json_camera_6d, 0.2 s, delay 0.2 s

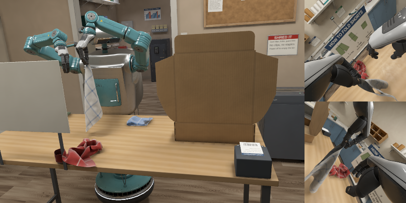R -452 -165 1355, 12 99 11, 30 7 -95, 39, tips 15 20 125, 21 74 126, 4 74 126. L -342 -203 1314, 11 91 39, 35 -40 85, 0, tips 14 -40 125, 20 -51 126, 5 -50 125. Base. Camera 536, -7 -96 -27
{"right": {"position": [-0.452, -0.165, 1.355], "rotation": [0.946, -0.148, 0.288, 0.300, 0.068, -0.951], "gripper": 0.039, "thumb": [0.015, 0.020, 0.125], "index": [0.021, 0.074, 0.126], "middle": [0.004, 0.074, 0.126]}, "left": {"position": [-0.342, -0.203, 1.314], "rotation": [-0.930, -0.046, 0.363, 0.350, -0.404, 0.845], "gripper": 0.000, "thumb": [0.014, -0.040, 0.125], "index": [0.020, -0.051, 0.126], "middle": [0.005, -0.050, 0.125]}, "base": [0.000, 0.000, 0.000]}

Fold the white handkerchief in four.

{"right": {"position": [-0.452, -0.165, 1.355], "rotation": [0.946, -0.148, 0.288, 0.300, 0.068, -0.951], "gripper": 0.039, "thumb": [0.015, 0.020, 0.125], "index": [0.021, 0.074, 0.126], "middle": [0.004, 0.074, 0.126]}, "left": {"position": [-0.342, -0.203, 1.314], "rotation": [-0.931, -0.046, 0.363, 0.350, -0.404, 0.845], "gripper": 0.000, "thumb": [0.016, -0.054, 0.121], "index": [0.020, -0.042, 0.123], "middle": [0.005, -0.046, 0.123]}, "base": [0.000, 0.000, 0.000]}
